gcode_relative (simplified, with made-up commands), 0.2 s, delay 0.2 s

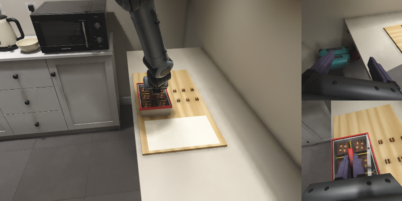R 274 -308 91, 22 64 -73, 94 -33 0, 13. L 523 385 221, 49 -54 -68, -74 -67 0, 94. Base. Camera -89 -1013 626, 36 71 -61, 89 -45 0

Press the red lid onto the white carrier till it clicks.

T1 G91 G1 X-0.6 Y0.3 Z-3.8 A0.0 B0.0 C0.0 S0.0
